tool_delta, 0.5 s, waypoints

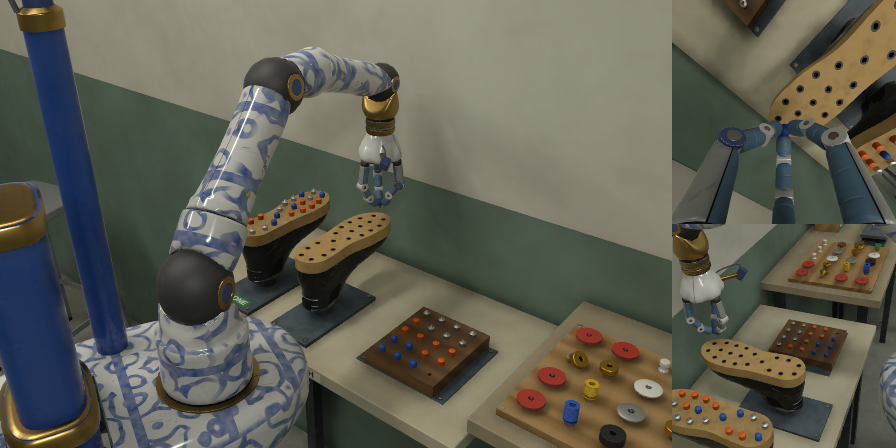R 77 650 1337, 0 100 -2, -89 1 45, 7, tips 0 -11 146, 11 6 146, -10 5 146. Base. Camera 862, -1 47 88, 100 2 0

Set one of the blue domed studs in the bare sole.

R477518513500499500493t500508496i490494494m509495494 B500500500
